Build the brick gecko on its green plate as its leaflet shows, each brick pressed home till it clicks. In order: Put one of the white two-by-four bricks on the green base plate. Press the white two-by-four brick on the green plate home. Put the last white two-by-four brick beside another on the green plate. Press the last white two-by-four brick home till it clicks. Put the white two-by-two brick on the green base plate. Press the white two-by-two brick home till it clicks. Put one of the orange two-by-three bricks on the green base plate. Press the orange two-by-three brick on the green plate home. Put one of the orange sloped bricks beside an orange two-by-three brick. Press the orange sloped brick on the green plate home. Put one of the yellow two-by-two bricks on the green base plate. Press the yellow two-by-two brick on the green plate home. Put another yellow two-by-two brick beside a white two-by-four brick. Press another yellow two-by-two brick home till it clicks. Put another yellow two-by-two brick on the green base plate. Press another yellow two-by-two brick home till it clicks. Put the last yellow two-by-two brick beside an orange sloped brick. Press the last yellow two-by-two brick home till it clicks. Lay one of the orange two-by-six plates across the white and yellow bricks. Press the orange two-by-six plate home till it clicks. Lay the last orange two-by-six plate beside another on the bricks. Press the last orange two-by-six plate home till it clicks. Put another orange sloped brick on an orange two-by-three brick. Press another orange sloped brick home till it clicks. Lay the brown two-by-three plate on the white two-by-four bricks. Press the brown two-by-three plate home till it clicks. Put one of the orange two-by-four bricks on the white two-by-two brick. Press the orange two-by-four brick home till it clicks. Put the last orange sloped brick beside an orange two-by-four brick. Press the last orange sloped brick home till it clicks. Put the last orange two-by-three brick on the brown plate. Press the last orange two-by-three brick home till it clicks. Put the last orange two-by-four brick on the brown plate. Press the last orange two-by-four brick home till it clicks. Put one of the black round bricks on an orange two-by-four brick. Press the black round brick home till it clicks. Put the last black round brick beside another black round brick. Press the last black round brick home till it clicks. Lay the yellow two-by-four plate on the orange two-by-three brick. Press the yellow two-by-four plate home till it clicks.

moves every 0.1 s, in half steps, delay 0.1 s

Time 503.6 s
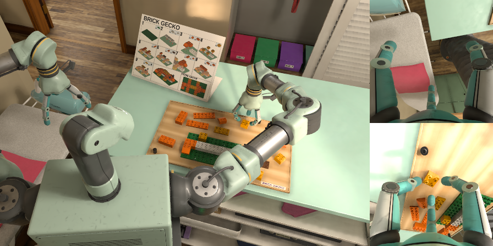C549 R570732454500600499458499409047t500469646i527516646m473516647e588655387 L400688425500600500600500508142t500582647i571459647m429459647e344641384

R498544497t500504500i497498500m504498500
R498538497i496498500
R499524498500500500500t500504500m505497500
Rt500504500i496498500m505497500
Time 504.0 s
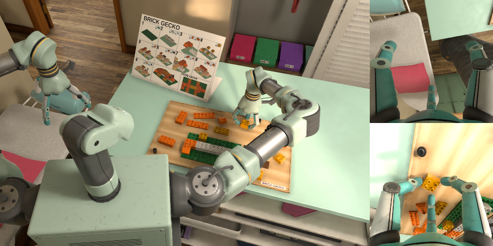C549 R570739453500600500456500410041t500472646i525514646m476514647e588659388 L400688425500600500600500508142t500582647i571459647m429459647e344641384

Rt500504500m505497500
Rt500504500i496498500m502499500
Rt500502499i497498499m504498498
Rt500507497i490494496m511494495
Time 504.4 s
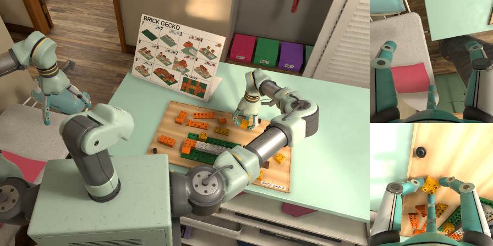C549 R570740453500600500456500410035t500475647i523513647m478512647e588659388 L400688425500600500600500508142t500582647i571459647m429459647e344641384

Rt500512495i484491492m518490491
R497494495t500513495i482490492m518490491
R488478486500498500500i482492492
R472460473499494503500
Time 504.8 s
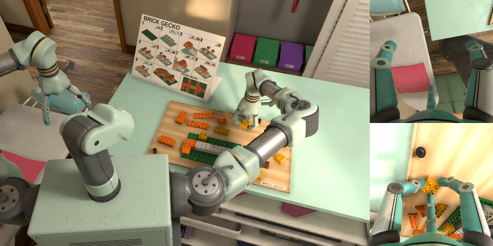C549 R570739453500600500456500410031t500478645i522511646m480510646e588659388 L400688425500600500600500508142t500582647i571459647m429459647e344641384

R441446443497488507500m518492492
R408444413494482512500
R385458390493478515500m518493492
R377474383491476516500e520490469
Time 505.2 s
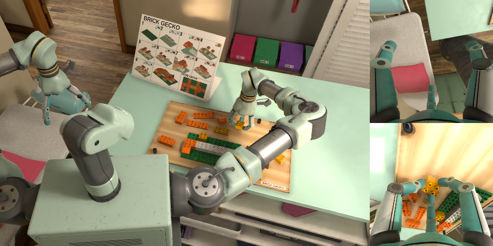C549 R561733445496600498462497407030t500478645i522512646m480510646e591656384 L400688425500600500600500508142t500582647i571459647m429459647e344641384

R397488401495480513500
R425494428495486511500
R459498458
hold
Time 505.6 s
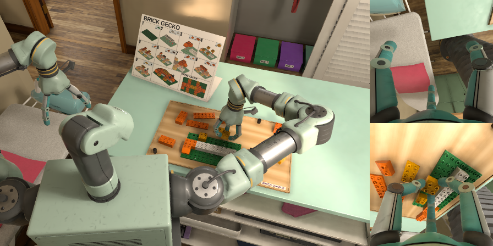C549 R545731430490599495472492404030t500478645i522512646m480511646e594655379 L400688425500600500600500508142t500582647i571459647m429459647e344641384

R492498491t500510496i482493492
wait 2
R498496497
R499498498
R499506498500498500500i481493492m519494492
